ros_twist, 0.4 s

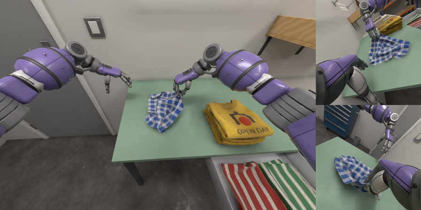R 611 -117 902, 0 0 -100, 11 99 0, 0, tips 15 40 124, 22 52 126, 3 50 126, -13 47 121. L 647 206 916, 2 -7 -100, -37 93 -8, 96, tips 15 12 123, 21 -106 124, 4 -106 125, -12 -107 121. Base. Head 0 45. Camera 186 0 1250, 71 0 -71, 0 -100 0

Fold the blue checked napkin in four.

right_twist: {linear: {x: 0.015, y: -0.082, z: -0.066}, angular: {x: -0.02, y: 0.00, z: -0.04}}
right_gripper: {position: 0.000}
right_thumb: {thumb_x: 0.000, thumb_y: 0.000, thumb_z: 0.000}
right_index: {index_x: 0.000, index_y: 0.000, index_z: 0.000}
right_middle: {middle_x: 0.000, middle_y: 0.000, middle_z: 0.000}
right_ring: {ring_x: 0.000, ring_y: 0.000, ring_z: 0.000}
left_twist: {linear: {x: 0.000, y: 0.000, z: 0.000}, angular: {x: 0.00, y: 0.00, z: 0.00}}
left_gripper: {position: 0.096}
left_thumb: {thumb_x: 0.000, thumb_y: 0.000, thumb_z: 0.000}
left_index: {index_x: 0.000, index_y: 0.000, index_z: 0.000}
left_middle: {middle_x: 0.000, middle_y: 0.000, middle_z: 0.000}
left_ring: {ring_x: 0.000, ring_y: 0.000, ring_z: 0.000}
cmd_vel: {linear: {x: 0.000, y: 0.000}, angular: {z: 0.000}}
head: {pan: 0.00, tilt: 0.00}
